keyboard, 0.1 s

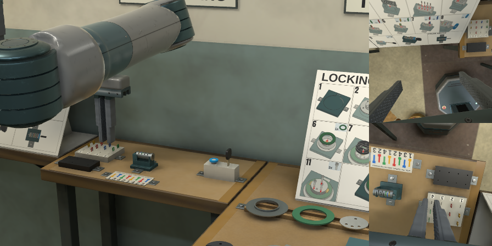R -211 525 1512, 0 100 0, -90 0 43, 13. L -525 284 1528, 0 100 0, 94 0 -35, 128. Camera 590, -1 31 95, 100 2 0

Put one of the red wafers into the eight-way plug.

R> a9 f7 w5
